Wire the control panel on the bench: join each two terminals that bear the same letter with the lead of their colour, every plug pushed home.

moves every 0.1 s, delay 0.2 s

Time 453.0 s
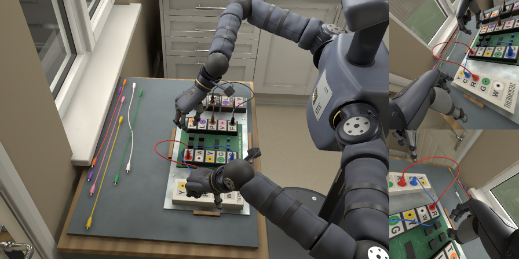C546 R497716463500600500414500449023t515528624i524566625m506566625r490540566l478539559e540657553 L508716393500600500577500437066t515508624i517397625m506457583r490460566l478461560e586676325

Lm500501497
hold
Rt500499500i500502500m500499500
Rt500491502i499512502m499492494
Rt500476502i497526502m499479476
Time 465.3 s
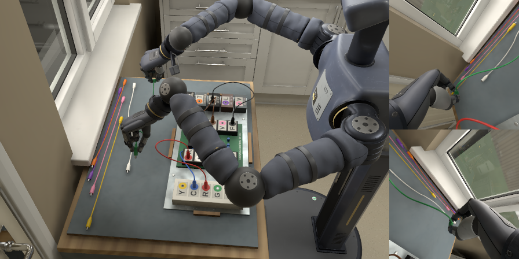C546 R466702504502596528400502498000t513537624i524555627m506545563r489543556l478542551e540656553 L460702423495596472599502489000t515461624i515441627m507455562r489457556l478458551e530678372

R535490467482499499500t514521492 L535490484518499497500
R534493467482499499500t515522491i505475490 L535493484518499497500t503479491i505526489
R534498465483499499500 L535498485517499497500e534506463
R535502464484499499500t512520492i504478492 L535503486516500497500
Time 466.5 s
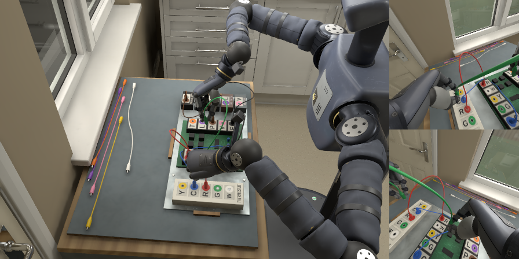C546 R511703455504590457400500493000t517537625i516558627m506545562r489543556l478542551e542667559 L507703407503590543600501493000t512462624i520443627m507455562r489457556l478458551e581680327

R513525484497500499500 L513525504503500499500t506489497i502513496
R510528489 L509528507
R508527491e497516491 L508528508t504488496
R507525491t499513496e497513491 L508525508
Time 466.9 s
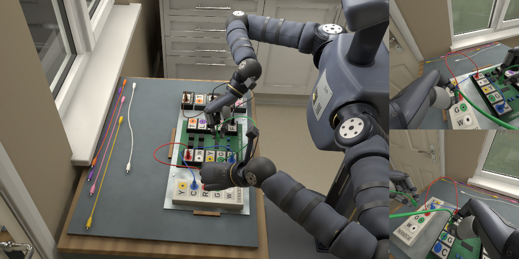C546 R519712446504586449400500492000t517536625i516558627m506545562r489543556l478542551e539676554 L516712408504586551600500493000t512463625i516442627m507455562r489457556l478458551e595672324

R505518493 L506518506
R504512496t499512496i503483494 L504512504t500488496i502514495
R502506499 L502506502
R501502500
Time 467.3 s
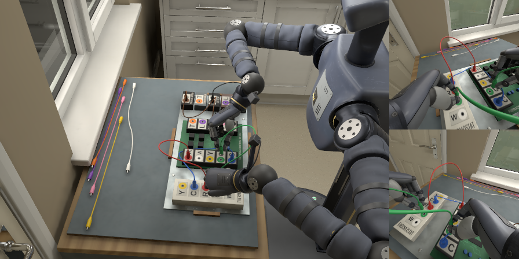C546 R522722442504586449400500492000t516536625i516557627m506545562r489543556l478542551e538682550 L518722411504586551600500493000t513464625i516442627m507455562r489457556l478458551e594674324

hold
hold
hold
hold
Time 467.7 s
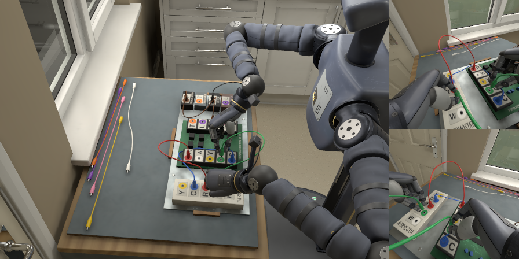C546 R522723442504586449400500492001t515535625i516556627m506545562r489543556l478542551e538683549 L519723411504586551600499493000t512464625i516443626m507455562r489457556l478458551e594674324

hold
Lt501487496
hold
hold
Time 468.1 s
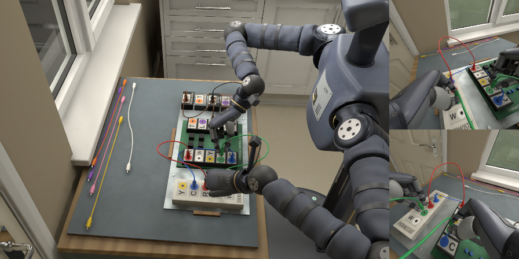C546 R522723442504586449400500492001t514535625i516556627m506545562r489543556l478542551e538683549 L519723411504586551600500493000t511464625i516443626m507455562r489457556l478458551e594674324

hold
hold
hold
hold
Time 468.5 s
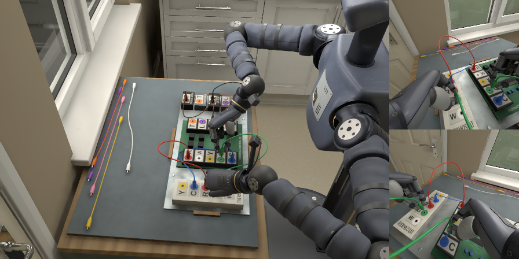C546 R522723442504586449400500492001t514535625i516556627m506545562r489543556l478542551e538683549 L519723411504586551600500493000t509464624i516443626m507455562r489457556l478458551e594674324

hold
hold
hold
hold
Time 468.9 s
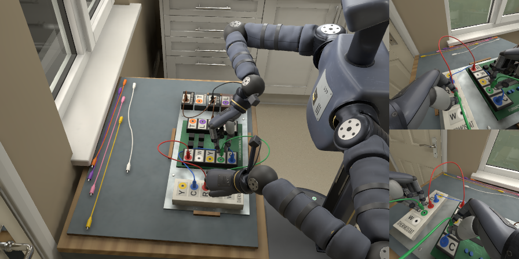C546 R522723442504586449400500492001t514535625i516556627m506545562r489543556l478542551e538683549 L519723411504586551600500493000t509464624i516443626m507455562r489457556l478458551e594674324

hold
hold
R500503500 L499503500500500497500
R499506500 L498506501499500493500
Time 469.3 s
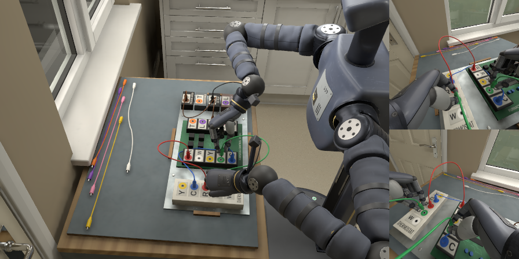C546 R522723442504586449400500492001t514535625i516556627m506545562r489543556l478542551e538683549 L519723411504586551600500493000t509464624i516443626m507455562r489457556l478458551e594674324

R498508500 L497507501499500492500
R499508500 L498507501499500492500
R500507500 L499506500
R500505500 L500505500
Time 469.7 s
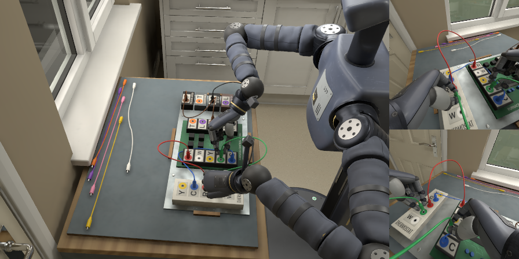C546 R522725442504586449400500492001t514535625i516556627m506545562r489543556l478542551e538685549 L518725411512586550599490493000t509464624i516443626m507455562r489457556l478458551e591677324

R500505500 L501505500
R501504500 L500504500
R500503500t501515496i502484495 L500503500t503486496
Rt501517495i503481494 L500503500t504484495i503515494
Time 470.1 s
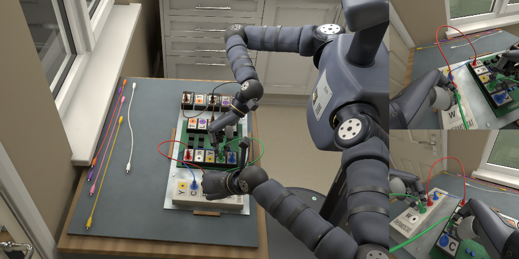C546 R522727442504586449400500492001t515535625i516556627m506545562r489543556l478542551e538686549 L518727411514586550599488493000t509464624i516443626m507455562r489457556l478458551e590679325

Rt502519494i504479492 Lt504481494i503517493
Rt502522492i504477491 Lt504479492i503519492
Rt502524491i504476490 Lt505477491i503520491
Rt503526490i505474489 Lt506475490i504522490
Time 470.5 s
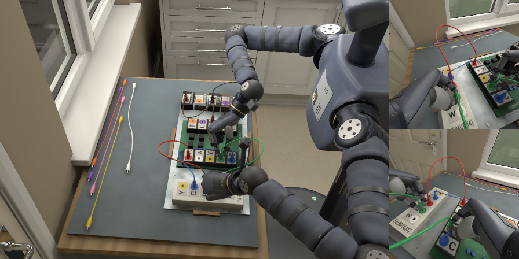C546 R522728442504586449400500492001t515534625i516555627m506545562r489543556l478542551e538687549 L518727411514586550599488493000t509464624i516444626m507455562r489457556l478458551e590679325

Lt506476491
Lt507478492i501521491
Lt510479493
hold
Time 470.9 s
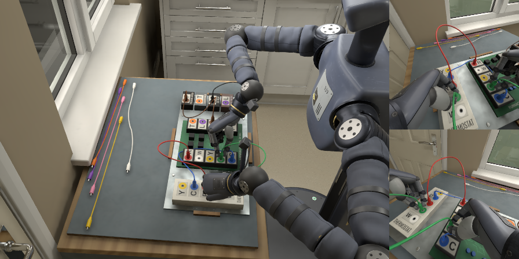C546 R522728442504586449400500492000t515535625i516555626m506545562r489543556l478542551e538687549 L519728411514586549599488493000t505461623i518445626m507455562r489457556l478458551e590679325

Lt513478493
hold
hold
Lt514477492
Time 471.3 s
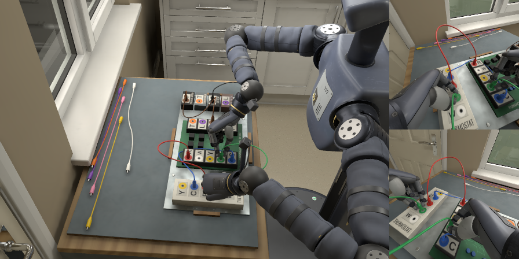C546 R522728442504586449400500492000t515535625i516555626m506545562r489543556l478542551e538687549 L518728411514586549599488493000t504462623i516446625m507455562r489457556l478458551e590679325

hold
hold
R500504501 L499503500
R501506501 L500505500t515477491
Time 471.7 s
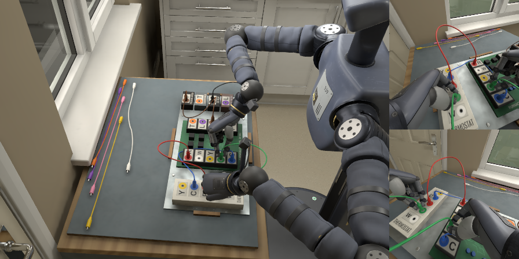C546 R522728442504586449400500492000t515535625i516555626m506545562r489543556l478542551e538687549 L518728411514586549599488493000t504462623i516446625m507455562r489457556l478458551e590679325

R501507501 L500507500
R500508500 L500508500
R500508500 L500508500500500499500
Lt515476492i503519492
